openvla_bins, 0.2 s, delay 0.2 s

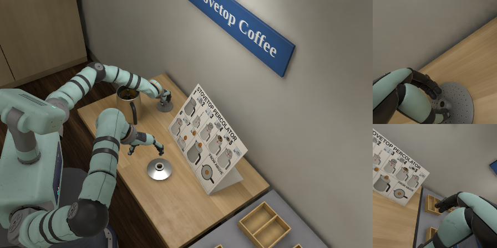R -137 93 1147, -7 63 77, 99 -6 14, 81, tips 13 -10 103, 18 89 104, 3 90 105. L -113 -114 1853, -7 63 77, -52 64 -57, 27, tips 13 -20 104, 20 -59 105, 5 -59 105. Base. Camera 1390, 7 -63 -77

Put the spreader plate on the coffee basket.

128 128 128 128 128 128 255 128 128 128 128 128 128 128 128 128 128 128 128 128 128 128 86 128 128 128 128 128 128 128 128 128 128 128 128
